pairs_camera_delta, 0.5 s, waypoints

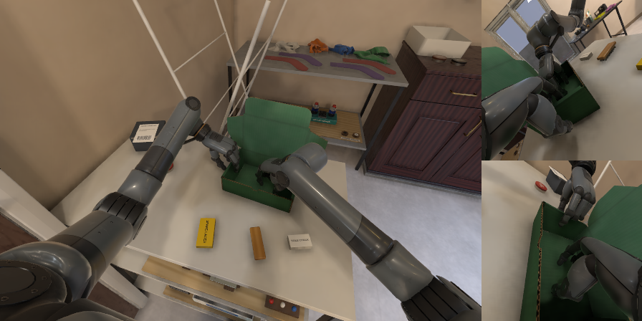R 93 85 722, 0 71 71, -61 -56 56, 24, tips 15 17 123, 26 71 124, 6 44 68, -13 41 61. L -37 23 741, 27 74 62, -91 -3 42, 19, tips 17 -22 124, 26 -70 125, 6 -43 74, -13 -40 67. Base. Head 17 45. Camera 1384, 0 -71 -70

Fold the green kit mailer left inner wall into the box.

R: position x=+2 y=+10 z=+12 rotation rx=-0.5 ry=-0.1 rz=+0.0 grip=+3 thumb thumb_x=+2 thumb_y=+0 thumb_z=+0 index index_x=+1 index_y=+5 index_z=+1 middle middle_x=+0 middle_y=+0 middle_z=+4 ring ring_x=+0 ring_y=+0 ring_z=+3 | L: position x=+3 y=-1 z=-1 rotation rx=+4.1 ry=-12.2 rz=+12.6 grip=-19 thumb thumb_x=+1 thumb_y=-18 thumb_z=-4 index index_x=-2 index_y=+16 index_z=-5 middle middle_x=+0 middle_y=+0 middle_z=+0 ring ring_x=+0 ring_y=+0 ring_z=-2 | base forward=+0 left=+0 turn_left=-0.1
